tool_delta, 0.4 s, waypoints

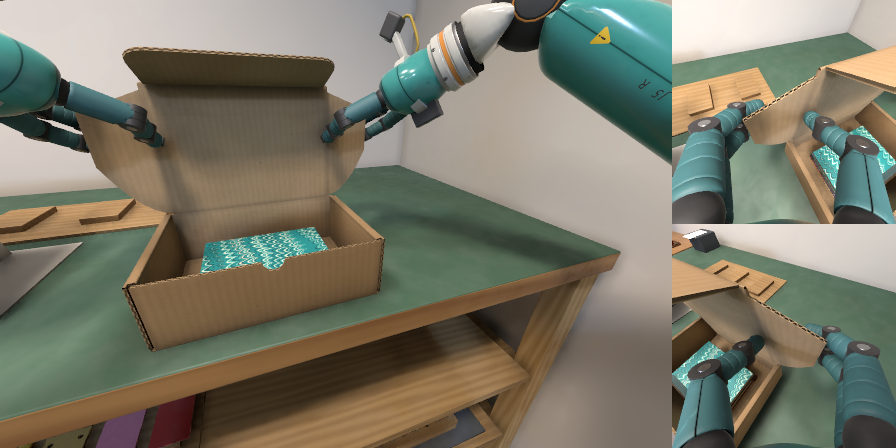R 11 40 405, -70 51 50, 58 0 81, 43, tips 0 -31 145, 12 30 147, -12 29 147. L -239 36 308, 12 50 86, 99 -1 -14, 43, tips 0 31 146, 12 -29 147, -12 -30 147. Base. Head -20 25. Camera 1060, 0 42 91, 100 0 0

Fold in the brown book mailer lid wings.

R497489493471500516501t500500500i500500500 L497511495524500486501t500500500i500500500m500501500 B500500500
